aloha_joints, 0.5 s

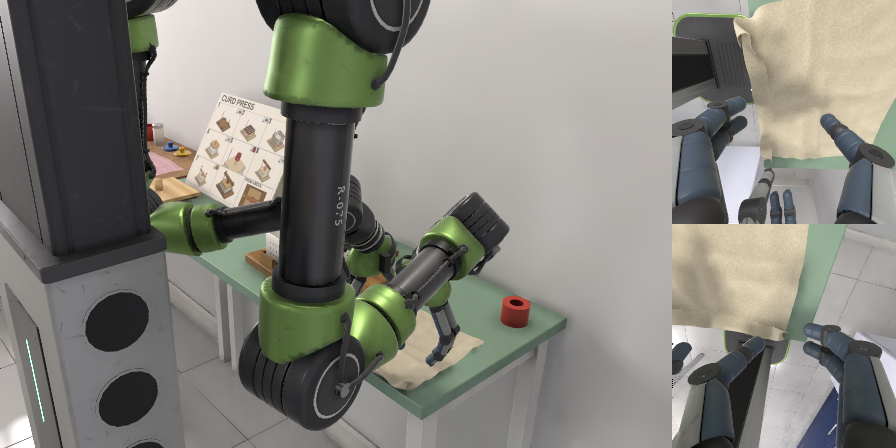R joints -9 -14 119 41 -107 93, 342 -111 74, 0 0 -100, 31 -95 0, 42, tips 0 -30 145, 12 29 147, -12 29 147. L joints -45 -14 118 -26 -74 -138, 352 13 68, -1 0 -100, 100 -7 -1, 82, tips 0 50 146, 12 -49 147, -12 -49 147. Torso joints 657. Base. Camera -291 -654 631, 60 70 -39, 77 -64 1
[-0.786, -0.246, 2.059, -0.451, -1.287, -2.413, 0.65, 0.000, 0.050, 0.146, 0.012, -0.049, 0.147, -0.012, -0.049, 0.147, -0.152, -0.248, 2.077, 0.723, -1.869, 1.615, 0.33, 0.000, -0.030, 0.145, 0.012, 0.029, 0.147, -0.012, 0.029, 0.147, 0.657, 0.000, 0.000, 0.000]

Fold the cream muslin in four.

[-0.660, -0.131, 1.929, -0.393, -1.223, -2.507, 0.93, 0.000, 0.068, 0.146, 0.012, -0.067, 0.147, -0.012, -0.067, 0.147, -0.153, -0.248, 2.077, 0.723, -1.869, 1.615, 0.34, 0.000, -0.030, 0.145, 0.012, 0.029, 0.147, -0.012, 0.029, 0.147, 0.657, 0.000, 0.000, 0.000]
